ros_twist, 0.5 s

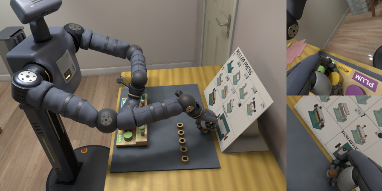R 745 -78 28, 0 -1 -100, 86 51 0, 17, tips 15 33 123, 24 64 125, 6 64 124, -10 40 64, -21 39 58. L 398 -108 49, 0 -1 -100, 40 92 -1, 28, tips 16 -24 124, 23 -66 124, 6 -70 124, -10 -43 56, -22 -42 51. Base. Camera 679 -893 848, -19 77 -61, 98 17 -9

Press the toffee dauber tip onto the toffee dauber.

right_twist: {linear: {x: 0.000, y: 0.000, z: 0.000}, angular: {x: 0.00, y: 0.00, z: 0.00}}
right_gripper: {position: 0.001}
right_thumb: {thumb_x: -0.002, thumb_y: -0.010, thumb_z: 0.007}
right_index: {index_x: 0.000, index_y: 0.002, index_z: 0.001}
right_middle: {middle_x: 0.002, middle_y: 0.003, middle_z: 0.003}
right_ring: {ring_x: 0.000, ring_y: 0.000, ring_z: -0.011}
right_little: {little_x: 0.001, little_y: 0.001, little_z: -0.008}
left_twist: {linear: {x: 0.000, y: 0.000, z: 0.018}, angular: {x: 0.00, y: 0.00, z: 0.00}}
left_gripper: {position: 0.013}
left_thumb: {thumb_x: 0.000, thumb_y: 0.000, thumb_z: 0.000}
left_index: {index_x: 0.000, index_y: 0.000, index_z: 0.000}
left_middle: {middle_x: 0.000, middle_y: -0.002, middle_z: 0.003}
left_ring: {ring_x: 0.000, ring_y: 0.000, ring_z: 0.000}
left_little: {little_x: 0.000, little_y: 0.000, little_z: 0.000}
cmd_vel: {linear: {x: 0.000, y: 0.000}, angular: {z: 0.000}}
